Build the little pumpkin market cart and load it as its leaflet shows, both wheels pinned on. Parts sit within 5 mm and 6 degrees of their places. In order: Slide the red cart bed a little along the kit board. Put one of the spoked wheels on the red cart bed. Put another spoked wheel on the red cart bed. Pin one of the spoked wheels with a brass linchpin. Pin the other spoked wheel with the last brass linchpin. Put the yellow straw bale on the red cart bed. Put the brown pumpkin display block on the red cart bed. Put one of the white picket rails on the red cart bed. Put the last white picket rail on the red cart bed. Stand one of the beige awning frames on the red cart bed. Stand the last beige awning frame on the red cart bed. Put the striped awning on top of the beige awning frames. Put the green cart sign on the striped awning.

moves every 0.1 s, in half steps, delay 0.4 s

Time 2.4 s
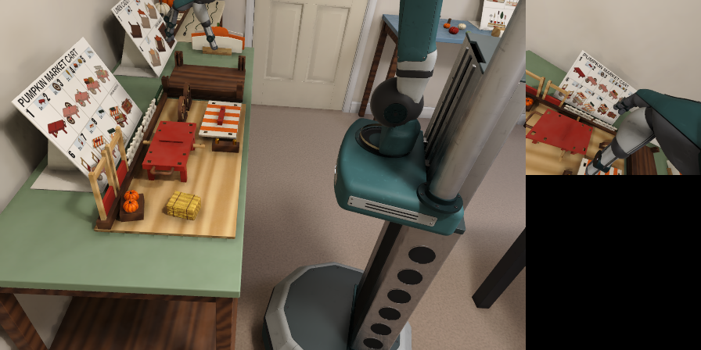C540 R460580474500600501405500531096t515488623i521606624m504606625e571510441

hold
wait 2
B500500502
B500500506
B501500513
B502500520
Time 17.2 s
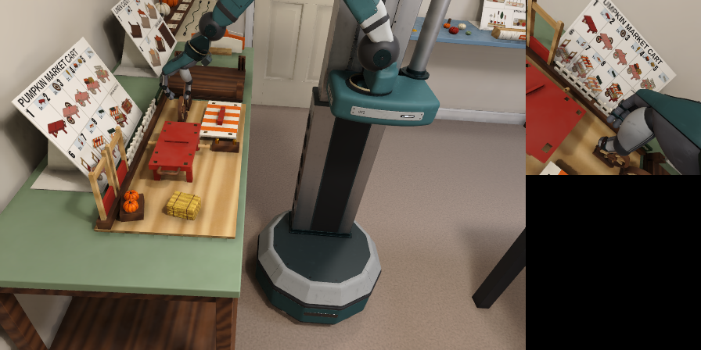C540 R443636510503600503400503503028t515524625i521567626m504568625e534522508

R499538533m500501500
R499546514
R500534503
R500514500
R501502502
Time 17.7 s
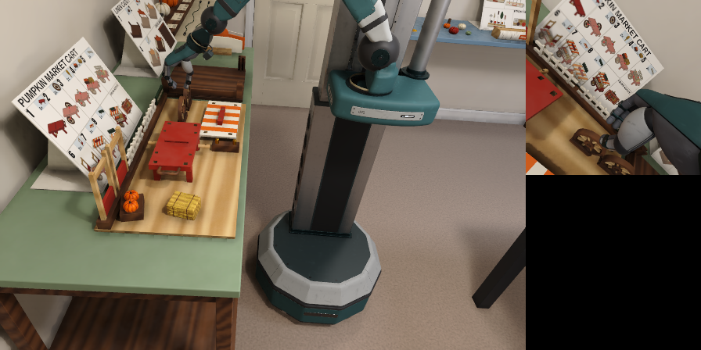C540 R442636525501599510400501503024t515528624i521565625m504566626e533523513

hold
hold
hold
R499518498
R496534498
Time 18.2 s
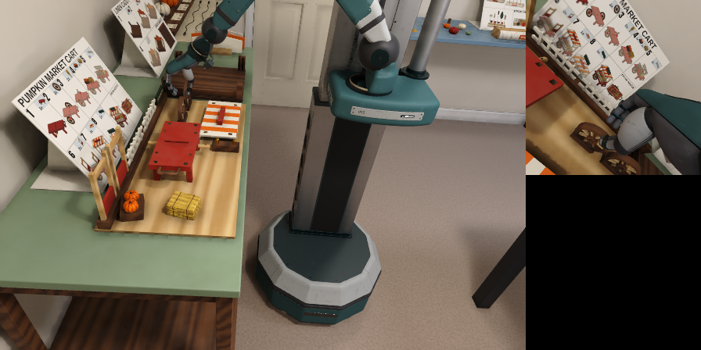C540 R442643527501599511400500503025t515527624i521566625m504567625e530526514

R494536500
R497526500
hold
R503504500
hold
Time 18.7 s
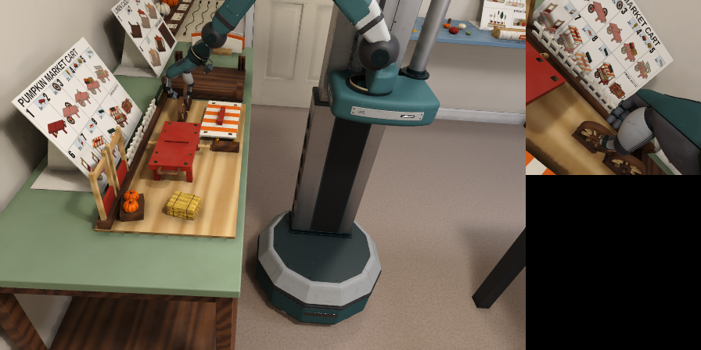C540 R441647527501599511400501503025t515527624i521566625m504567625e528528514

hold
Rt500505500i500496500m500495500
hold
Rt500505500i500496500m500495500
Rt500504500i500496500m500495500
Rt500504500i500496500m500495500
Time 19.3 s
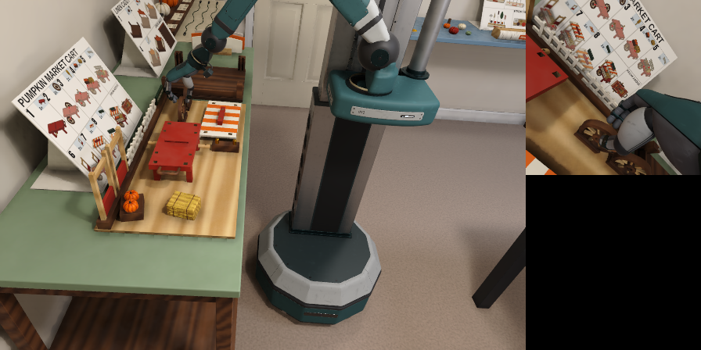C540 R441650527501599511400500503025t515527624i521566625m504567625e526530515

Rt500504500i500496500m500495500
Rt500504500i500496500m500495500
Rt500499500i500496500m500500499
Rt500502499i500499500m500498499
Rt500508498i500498499m500497499
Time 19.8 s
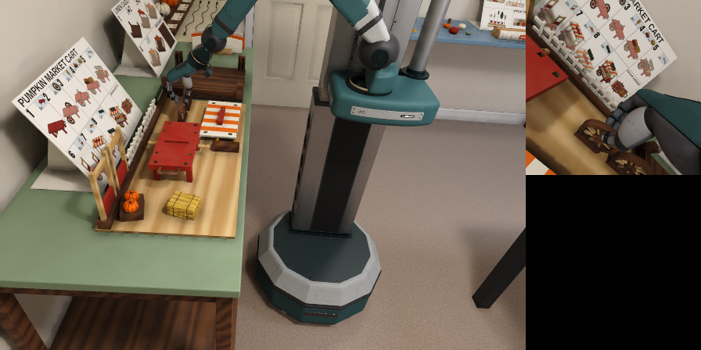C540 R441650527501599511400500503011t515534624i521560625m504559626e526530515

Rt501513496i500495498m500495499
Rt501515495i499493497m500495498
R500498500m500494497
R500480500t501513496i499492497
R500460500
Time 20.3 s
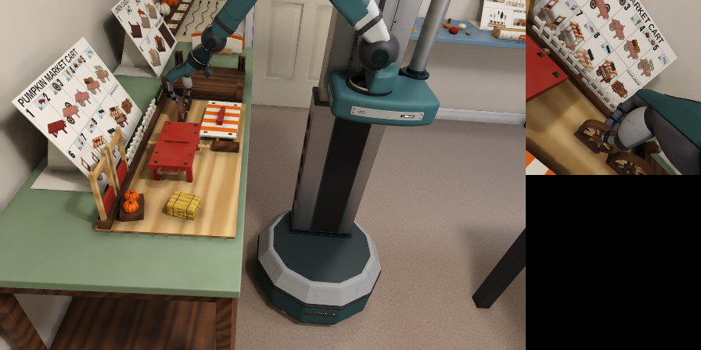C540 R441650527501599511400500503009t515534624i521558625m504558626e526530515

R499444496
R495438488498500501500
R484438458496500501500
R474442427490498501500
R465452406487498501500
R460464397486500499500
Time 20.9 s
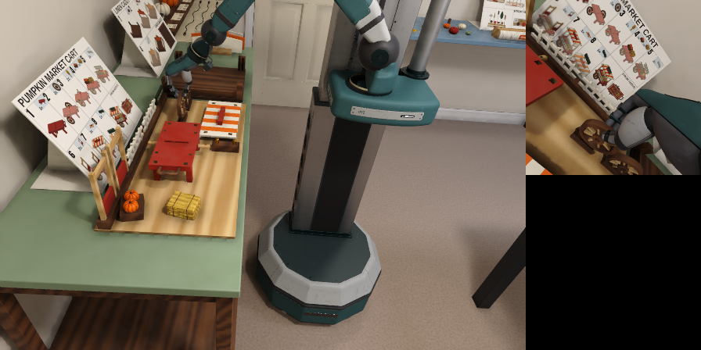C540 R441643527501599511400500503007t515535624i520557625m504557626e530526514

R459472392484500500500
R459476390484500500500
R461486391487500501500
R460502397487500501500
R466530413489500499500
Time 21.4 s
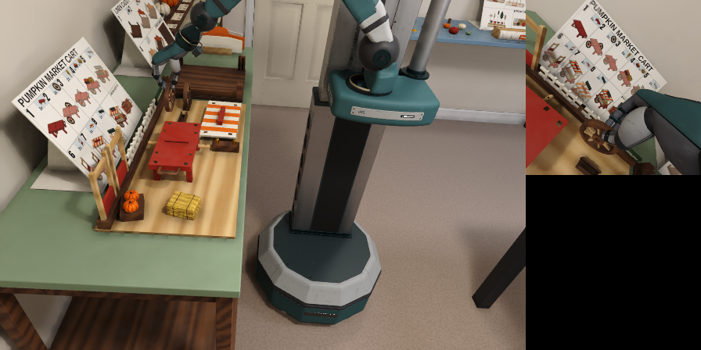C540 R434629509500600503400500502007t515535624i520557625m504557626e533523507

R475554429492500499500
R486568457
R494566481
R500544494
hold
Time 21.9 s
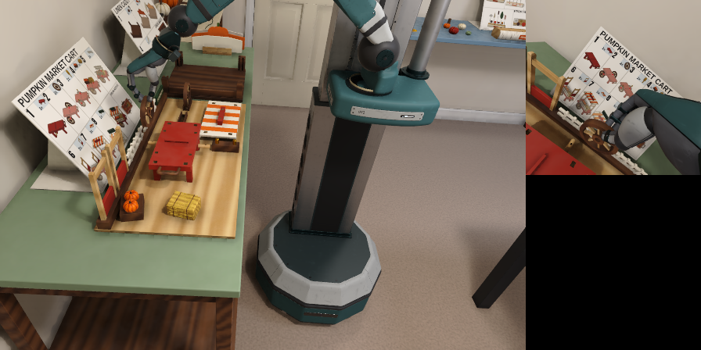C540 R424629483501600491400501502007t515535624i520557625m504557626e526529498

R502502499
R500500500
R500500500500500500500
R500500500
hold
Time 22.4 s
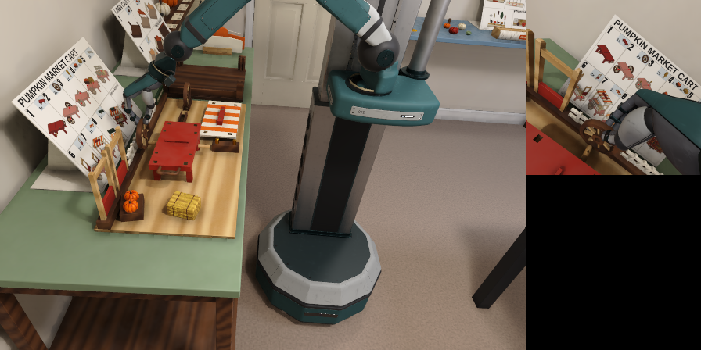C540 R422641477501599489400501502007t515535624i520557625m504557626e520536496

hold
R500508497504494502500
R500518494507488502500
R502530496
R502534499
R504528499
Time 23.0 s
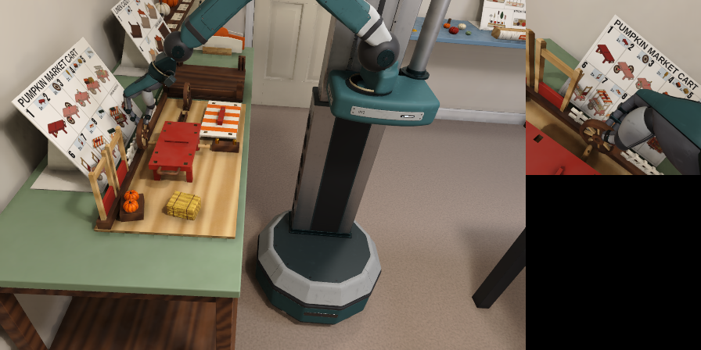C540 R422641477500599489400501501007t515535624i520557625m504557626e520536496

R507514499
R516506500
R520502501
R523500502
R524498500
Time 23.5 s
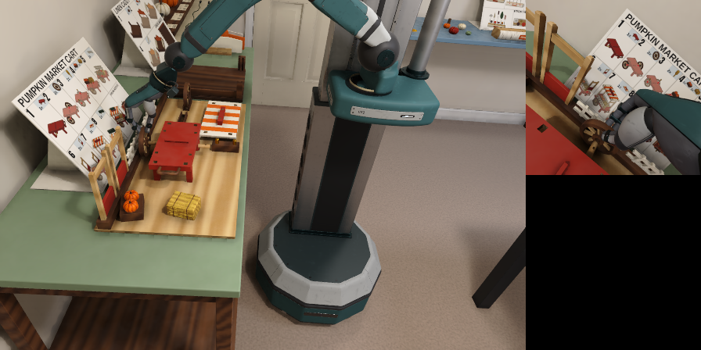C540 R422648476500600492400500496007t515535624i520557625m504557626e518539495

R530500501
R531500499
R521498500
R510500499
hold
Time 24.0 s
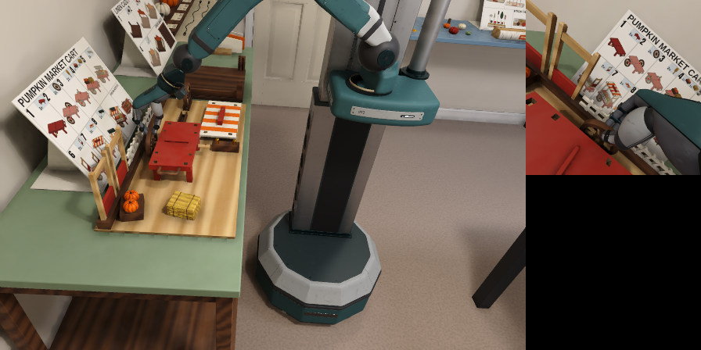C540 R428649477500600492400500496007t515535624i520557625m504557626e520537495

Rt500513496
R500498500
hold
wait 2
Rt500507498i500496499m500497499
Rt501500500i500499500m500499500
